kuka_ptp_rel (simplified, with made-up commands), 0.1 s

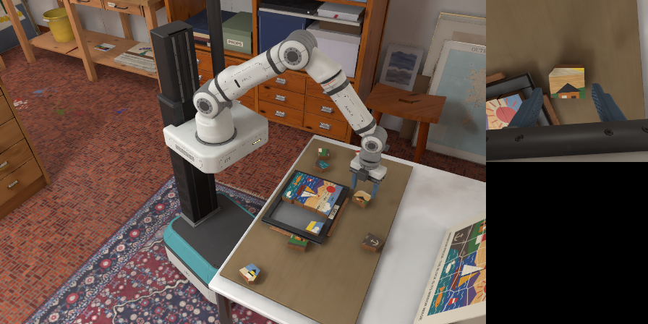R joints -21 48 92 0 40 106, 611 211 69, 0 0 -100, 100 9 0, 65. Torso joints 479. Base. Camera 1089 -761 1078, -58 50 -65, 68 73 -4

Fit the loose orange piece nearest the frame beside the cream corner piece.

PTP_REL {A1 0.01, A2 0.77, A3 0.00, A4 -0.01, A5 -0.80, A6 0.00}
